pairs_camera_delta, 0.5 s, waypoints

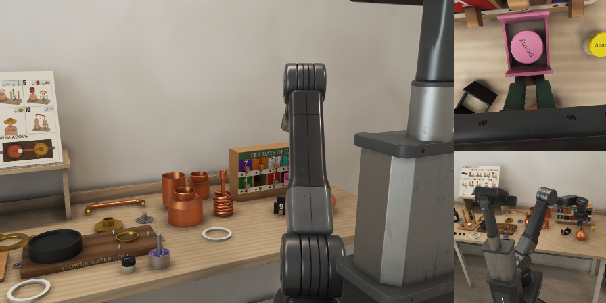R 262 115 1417, -8 91 41, 92 -9 39, 13. Base. Camera 506, 0 -97 -23

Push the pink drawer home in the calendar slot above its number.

position x=-7 y=-4 z=+14 grip=-12 | base forward=+0 left=+0 turn_left=+0.0
